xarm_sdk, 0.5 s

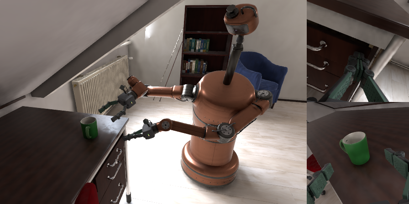R 623 -686 243, 77 -54 -34, -58 -82 0, 125. L 563 -600 60, 19 -91 -37, -98 -21 0, 0. Camera 1453 -246 742, -89 -18 -42, -21 98 1
right.set_servo_cartesian([622.7, -685.7, 243.2, -179.8, -70.2, -35.3])
right.set_gripper_position(769)
left.set_servo_cartesian([562.8, -600.4, 59.7, 179.6, -68.1, -77.8])
left.set_gripper_position(0)

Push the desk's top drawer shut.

right.set_servo_cartesian([622.6, -685.6, 243.4, -179.7, -70.3, -35.4])
left.set_servo_cartesian([563.0, -608.0, 60.8, 179.6, -68.3, -77.8])
